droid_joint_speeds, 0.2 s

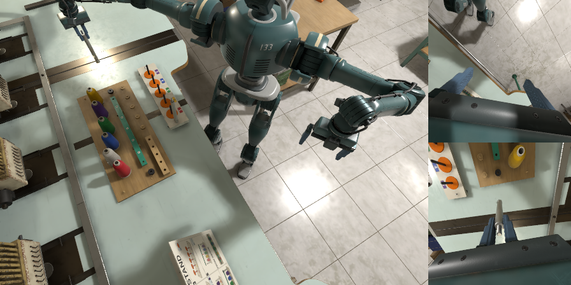R joints 95 97 -79 55 -100 103 -103, 232 -753 285, -1 0 -100, 86 -51 -1, 17. L joints 122 75 -95 111 108 -111 40, 363 359 385, 0 0 -100, 0 100 0, 110. Torso joints 473. Base. Camera 822 186 1068, -42 -18 -89, -44 90 3

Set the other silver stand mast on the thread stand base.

[0.00, 0.01, 0.00, 0.00, 0.00, 0.00, 0.00, 1.00, 0.01, 0.01, 0.00, 0.01, 0.01, -0.01, 0.01, 0.00, 0.000, 0.123, 0.103, -0.34]
